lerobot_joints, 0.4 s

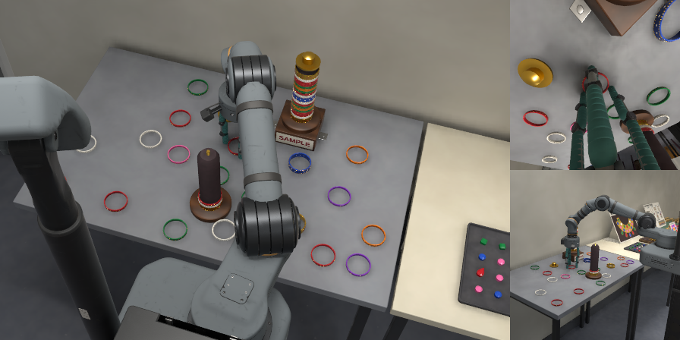R joints 7 -31 65 70 -14 53 12, 639 168 17, 0 0 -100, -4 -100 0, 58. Torso joints 783. Base. Camera -396 -156 1388, 57 15 -81, 29 -96 3
{"j1.pos": 7.2, "j2.pos": -31.0, "j3.pos": 64.6, "j4.pos": 70.3, "j5.pos": -13.8, "j6.pos": 52.8, "j7.pos": 12.1, "grip.pos": 45, "t1.pos": 783.0, "forward.pos": 0.0, "left.pos": 0.0, "turn_left.pos": 0.0}

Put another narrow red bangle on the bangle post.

{"j1.pos": 7.2, "j2.pos": -31.2, "j3.pos": 58.3, "j4.pos": 73.0, "j5.pos": -15.1, "j6.pos": 57.0, "j7.pos": 13.9, "grip.pos": 43, "t1.pos": 783.1, "forward.pos": 0.0, "left.pos": 0.0, "turn_left.pos": 0.0}
